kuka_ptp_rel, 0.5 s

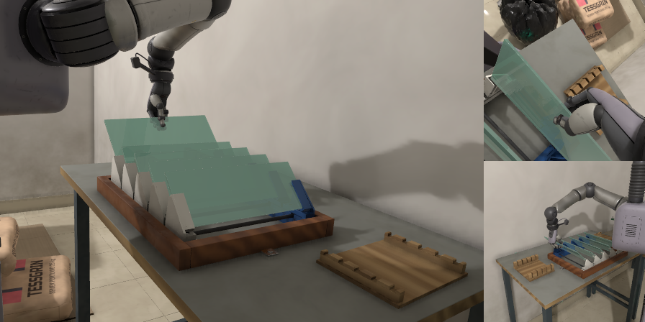R joints 113 16 61 95 -67 -74 -1, 422 -9 955, -26 -64 -72, 25 68 -69, 0, tips 13 34 103, 20 45 106, 5 44 105, -8 37 47. Torso joints 782. Base. Camera -372 -753 1113, 83 51 -22, 54 -84 7

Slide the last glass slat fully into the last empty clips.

PTP_REL {A1 -0.81, A2 1.11, A3 -0.71, A4 -0.01, A5 0.65, A6 0.55, A7 0.16}
